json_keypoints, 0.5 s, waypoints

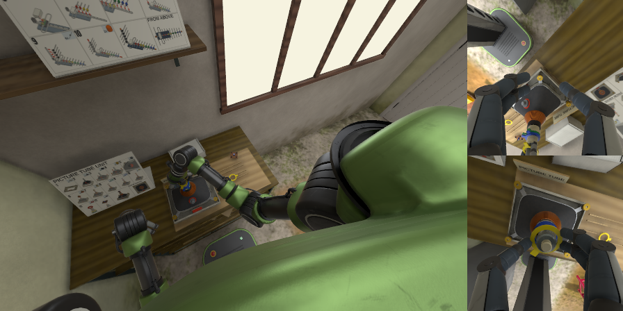R 484 77 1062, 16 4 -99, 35 -94 2, 42, tips 0 -29 145, 12 31 146, -12 30 146. L 349 271 1073, 0 0 -100, 76 65 0, 46, tips 0 31 145, 12 -31 147, -12 -31 146. Base. Camera 94 -29 1820, 47 -23 -85, -43 -90 0
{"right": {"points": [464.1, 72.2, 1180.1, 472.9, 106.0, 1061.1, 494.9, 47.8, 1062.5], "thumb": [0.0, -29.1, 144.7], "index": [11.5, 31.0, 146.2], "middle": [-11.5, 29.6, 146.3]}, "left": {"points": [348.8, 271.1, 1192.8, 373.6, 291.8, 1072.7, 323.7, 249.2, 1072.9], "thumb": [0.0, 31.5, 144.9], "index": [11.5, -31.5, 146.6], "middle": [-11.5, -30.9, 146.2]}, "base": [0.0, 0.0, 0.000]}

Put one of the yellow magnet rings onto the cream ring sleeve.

{"right": {"points": [464.4, 72.0, 1169.4, 475.8, 98.7, 1050.6, 492.5, 54.5, 1051.7], "thumb": [0.0, -19.1, 142.1], "index": [11.5, 22.6, 144.5], "middle": [-11.5, 20.3, 144.4]}, "left": {"points": [348.9, 271.3, 1192.7, 373.7, 292.0, 1072.5, 323.8, 249.3, 1072.8], "thumb": [0.0, 31.5, 144.8], "index": [11.5, -31.4, 146.7], "middle": [-11.5, -31.5, 146.1]}, "base": [0.0, -0.1, 0.000]}
